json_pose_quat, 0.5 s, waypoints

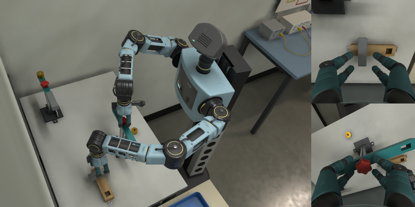R 444 64 1044, -3 -1 -100, 19 98 -2, 43, tips 19 -30 131, 19 30 131, -19 29 131, -19 -30 131. L 593 204 911, 0 0 -100, -19 98 0, 43, tips 19 30 131, 19 -30 131, -19 -30 131, -19 30 131. Base. Camera 698 829 2125, -30 -58 -76, -94 33 12
{"right": {"position": [0.444, 0.064, 1.044], "rotation": [0.013, -0.094, -0.995, 0.007], "gripper": 0.043, "thumb": [0.019, -0.030, 0.131], "index": [0.019, 0.030, 0.131], "middle": [-0.019, 0.029, 0.131], "ring": [-0.019, -0.030, 0.131]}, "left": {"position": [0.593, 0.204, 0.911], "rotation": [0.001, 0.097, -0.995, -0.001], "gripper": 0.043, "thumb": [0.019, 0.030, 0.131], "index": [0.019, -0.030, 0.131], "middle": [-0.019, -0.030, 0.131], "ring": [-0.019, 0.030, 0.131]}, "base": [0.000, 0.000, 0.000]}

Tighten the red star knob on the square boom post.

{"right": {"position": [0.445, 0.064, 1.044], "rotation": [0.015, 0.533, -0.846, -0.008], "index": [0.019, 0.029, 0.131], "middle": [-0.019, 0.030, 0.131]}, "left": {"rotation": [0.001, 0.097, -0.995, -0.002], "thumb": [0.019, 0.029, 0.131]}, "base": [0.000, 0.000, 0.001]}
